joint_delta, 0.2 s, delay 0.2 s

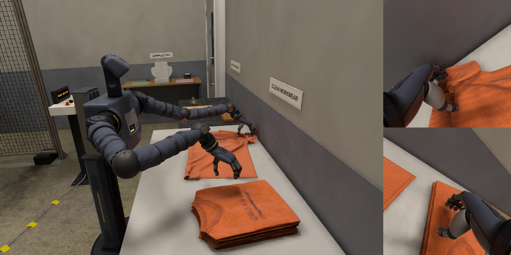R joints 83 50 -81 102 -123 72 -126, 610 -221 948, 0 0 -100, 100 1 0, 60, tips 15 9 124, 21 84 125, 4 84 125, -12 85 122, -28 87 109. L joints 56 34 -27 50 36 -62 8, 724 446 845, 0 0 -100, -98 -21 0, 80, tips 15 0 125, 21 -94 125, 4 -95 125, -12 -95 122, -28 -96 107. Torso joints 645. Base. Camera 635 -1105 1499, -17 92 -36, 99 16 -5

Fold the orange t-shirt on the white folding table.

Rt500500500i500500500m500500500r500500500l501500501 L497497500492499509498501t500500500i500500500m500500500r500501500l501499501
